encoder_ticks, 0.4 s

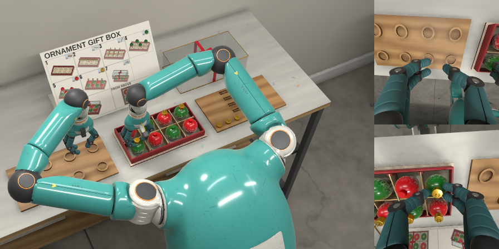R joints 140 29 -90 94 112 -76 2, 412 107 77, 0 3 -100, 0 100 3, 25, tips 0 -22 145, 12 20 147, -12 20 147. L joints 118 95 -70 120 -72 97 -37, 430 300 132, 1 4 -100, 0 -100 -4, 23, tips 0 21 145, 12 -19 146, -12 -19 147. Torso joints 362. Base. Camera -585 524 1543, 53 -33 -79, -47 -88 5
3638,2373,1022,3118,3317,1184,2066,25,0,-22,145,12,20,147,-12,20,147,3388,3127,1249,3411,1230,3148,1633,23,0,21,145,12,-19,146,-12,-19,147,362,0,0,2048

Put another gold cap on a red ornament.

3648,2379,1033,3114,3329,1169,2064,25,0,-21,145,12,20,147,-12,21,147,3388,3127,1249,3411,1230,3148,1633,22,0,21,145,12,-19,146,-12,-19,147,362,0,0,2048
